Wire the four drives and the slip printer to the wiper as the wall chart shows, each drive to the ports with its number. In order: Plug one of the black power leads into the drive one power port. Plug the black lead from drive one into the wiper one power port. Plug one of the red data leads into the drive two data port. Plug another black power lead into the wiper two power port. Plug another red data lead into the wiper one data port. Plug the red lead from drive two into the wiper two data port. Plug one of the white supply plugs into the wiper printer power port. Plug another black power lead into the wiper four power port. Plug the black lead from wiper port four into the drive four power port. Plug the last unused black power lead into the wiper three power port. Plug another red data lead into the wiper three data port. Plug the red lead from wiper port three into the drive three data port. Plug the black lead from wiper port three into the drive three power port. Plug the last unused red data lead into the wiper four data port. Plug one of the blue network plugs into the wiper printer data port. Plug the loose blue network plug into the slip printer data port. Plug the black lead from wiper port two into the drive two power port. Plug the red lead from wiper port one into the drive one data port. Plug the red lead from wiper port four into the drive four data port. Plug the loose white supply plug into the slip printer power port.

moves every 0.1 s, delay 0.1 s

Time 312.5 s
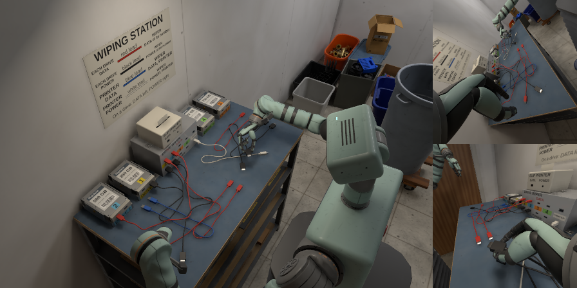C546 R528762495504567426400500495009t513524604i513553605m505538553e617739496 L460727366483599502485499401011t513477604i513444605m505463562e487738304

R486494499499532501500t501514496i502487496
R487497498500532501500t502516495i503485495
R487498498500532501500t502518494i503482493
R487499497500532502500t502520493i503480492
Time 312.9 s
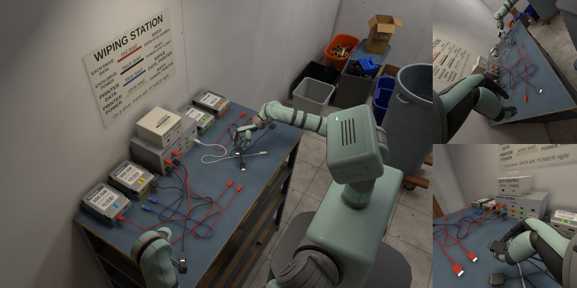C546 R521760495469567432409500542008t513524604i514553605m505538553e627740495 L460727366483599502485499401011t513477604i513444605m505463562e487738304

R487499496500531502500e507509494
R488498495500531501500e497524486
R487499496500532501500
R487499497501533502500
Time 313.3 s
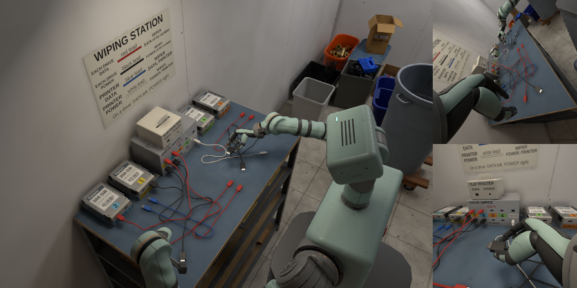C546 R514760494441566453438500578008t512525604i516553605m505538553e626749489 L460727366483599502485499401011t513477604i513444605m505463562e486738304

R487499497501533501500t505519493
R486500498501533501500
R485501498501532501500
R485502498501532500500
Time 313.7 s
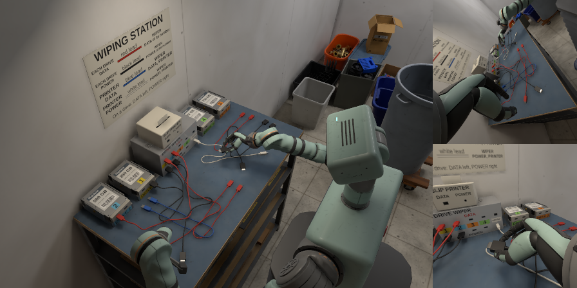C546 R507760494425565487481498598008t512525604i516553605m505538553e610765473 L460727366483599502485499401011t513477604i513444605m505463562e486738304

R484502499501533500500
R482503500501533500500e446507459
R480505500501532499500e446497464
R475509504501529499500t505519494e447488471
